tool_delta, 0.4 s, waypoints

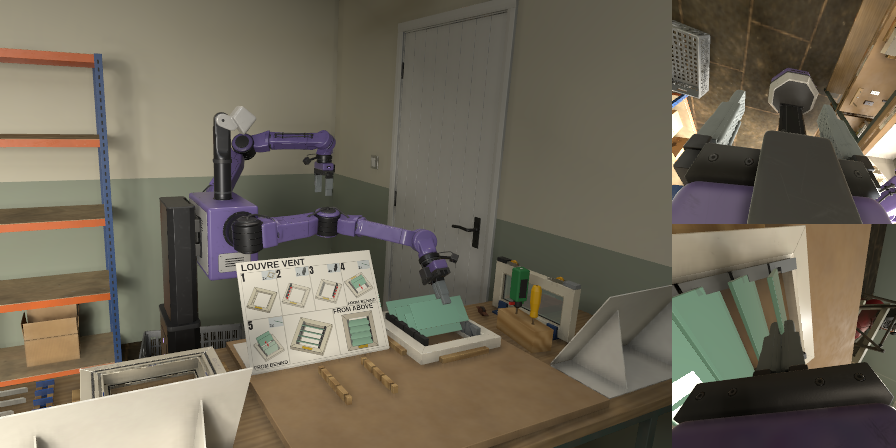R 358 572 1504, 28 77 -57, 35 -63 -69, 4. L -44 337 2147, 0 100 0, 44 0 -90, 94. Base. Camera 708, 1 22 98, 100 -3 0

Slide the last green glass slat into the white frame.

R499502507499504502496 L501500501 B500500500
